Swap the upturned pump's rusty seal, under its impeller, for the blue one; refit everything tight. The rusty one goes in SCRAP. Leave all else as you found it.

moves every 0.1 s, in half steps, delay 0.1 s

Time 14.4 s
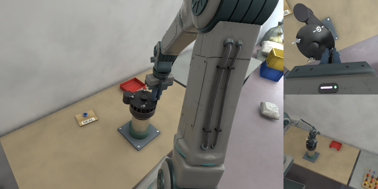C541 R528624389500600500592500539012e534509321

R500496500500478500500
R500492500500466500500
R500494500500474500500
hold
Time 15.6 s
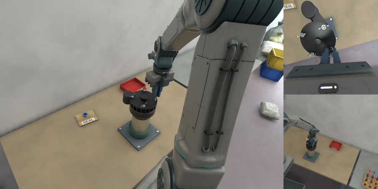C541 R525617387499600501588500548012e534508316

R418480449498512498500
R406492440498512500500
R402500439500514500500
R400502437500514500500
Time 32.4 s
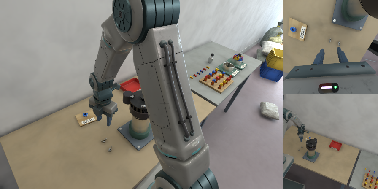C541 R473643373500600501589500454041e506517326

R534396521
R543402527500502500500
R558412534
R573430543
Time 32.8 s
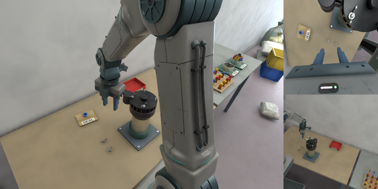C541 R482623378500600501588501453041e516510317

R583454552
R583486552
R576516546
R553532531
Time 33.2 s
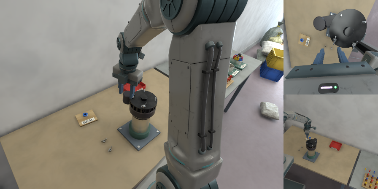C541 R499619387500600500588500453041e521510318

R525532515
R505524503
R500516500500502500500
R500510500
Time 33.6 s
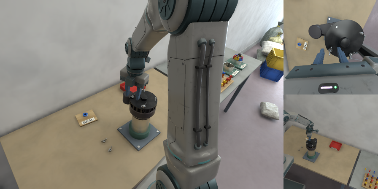C541 R502624389500600500588500453041e521511322

R500506500
hold
hold
hold
R500500500500500500460
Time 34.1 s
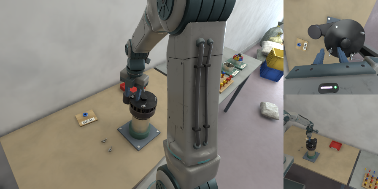C541 R502624389500600500588500453041e520511322

hold
hold
hold
R502500498500492500500
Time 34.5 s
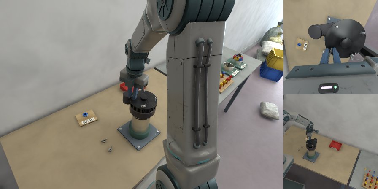C541 R502624389500600500588500453012e520511322

R502500498500450500500
R502500500500404500500
R500500500500376500500
R500500500500380500529
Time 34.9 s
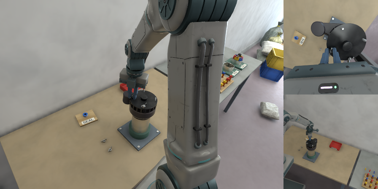C541 R502624389500600500600500494012e522511323

R500500502500422500500
R500500502500468500500
R500500500
R498498502
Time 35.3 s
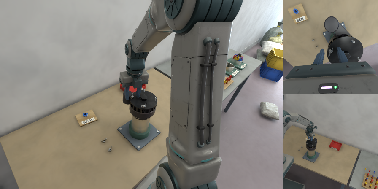C541 R502625390500600500592500539041e524511324

R486492509
R470486516
R454488513
R449494502
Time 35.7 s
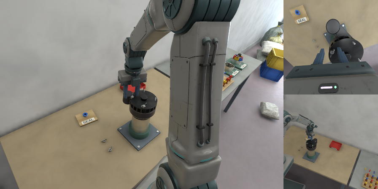C541 R498623392500600500592500539041e522512325

R460498476
R479500451
R512500439
R537498448
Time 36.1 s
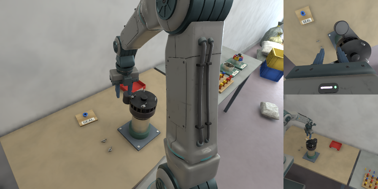C541 R492622386500600500592500539041e521510320

R550498484500500500500
R545500521
R518500551
R492500562
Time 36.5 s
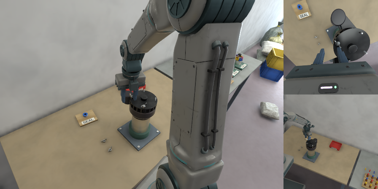C541 R500622384500600500592500539041e523510320

R464500548
R449500522
R457498481
R475498452
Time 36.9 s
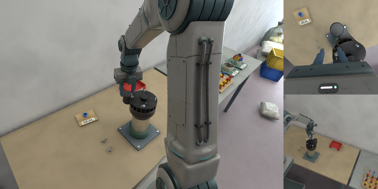C541 R494622392500600500592500539042e520512325

R508500438
R535500448
R549500477
R546500515
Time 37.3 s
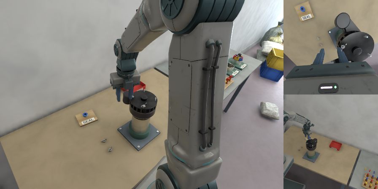C541 R496622382500600501592500539041e523509317

R523500547
R498500561e496518548
R467498551
R449500529
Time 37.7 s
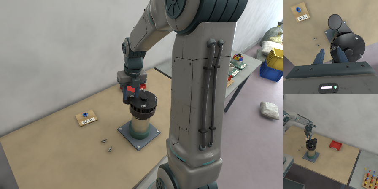C541 R499622390500600500592500539041e523512324

R454500487
R472500456
R504498440
R531498445
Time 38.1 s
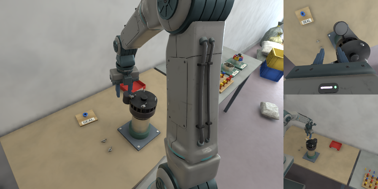C541 R492622387500600501592500539042e522510321

R548498473
R547500511
R525504546
R507508558
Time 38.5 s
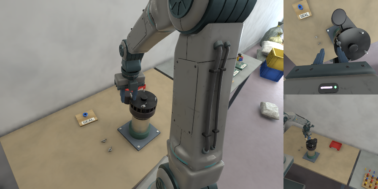C541 R500622384500600500592500539041e524510320

R504512542
R512512513
R516506493
R509502494500500500460
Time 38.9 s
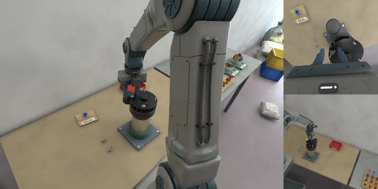C541 R501624390500600500592500539041e524511324

hold
hold
hold
R500500500500496500500
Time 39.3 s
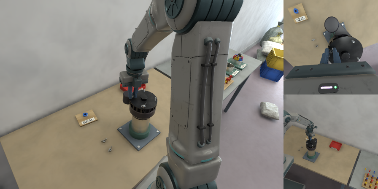C541 R502624390500600500592500539012e524511324

R500496500500480500500
R500492500500466500500
R500494500500472500500
hold
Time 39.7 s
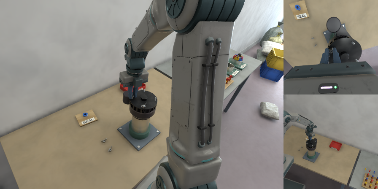C541 R502623390500600500584500554012e525511323

hold
hold
hold
R500494500
R500486500
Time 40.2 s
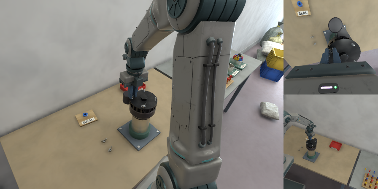C541 R502623390500600500584500554012e525511323

R500478500
R494472499
R466470495
R435472489
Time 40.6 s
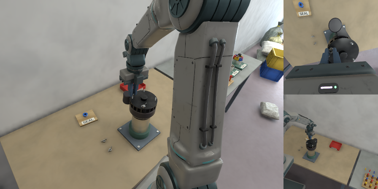C541 R501618390500600500584500554012e525510321

R407494485
R397520485
R403554487
R418578490
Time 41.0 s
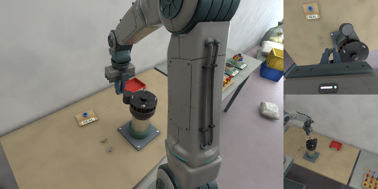C541 R483619387500600500584500554012e517512324

R436596491
R451604492
R462610494
R472612496
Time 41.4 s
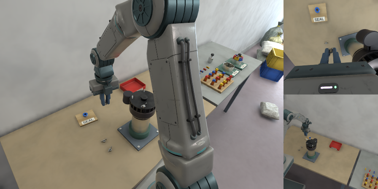C541 R470639385500600500584500554012e507521335

R480614498
R486616497
R488616498
R492614498
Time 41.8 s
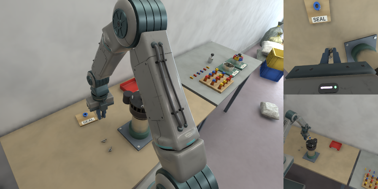C541 R466665385500600499584500554012e497534346

R496606501
R498594500
R500568500
R500542500
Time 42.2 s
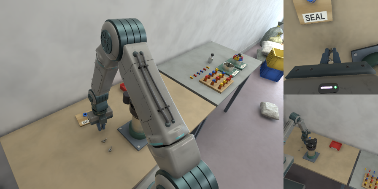C541 R465683385500600499584500554012e490547354

R500518500
hold
hold
R500506500500500500529
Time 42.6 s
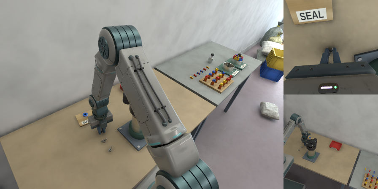C541 R465686385500600500584500554012e489548355

hold
hold
hold
R505492503
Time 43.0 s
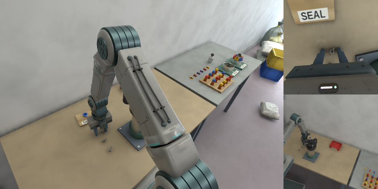C541 R464686384500600500584500554040e489548355

R505474503
R504446503
R500422498
R502402498
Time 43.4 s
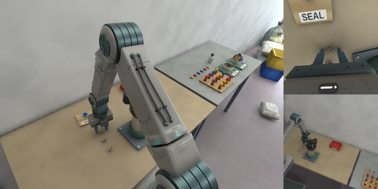C541 R465677385500600500584500554041e492541351

R507392497e546428456
R511386498e550430453
R515388497e549434449
R519388496e550438445
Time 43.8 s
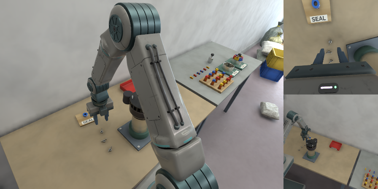C541 R467657384500600500584500554041e502527341

R526390495
R536392495
R544396493
R557404489
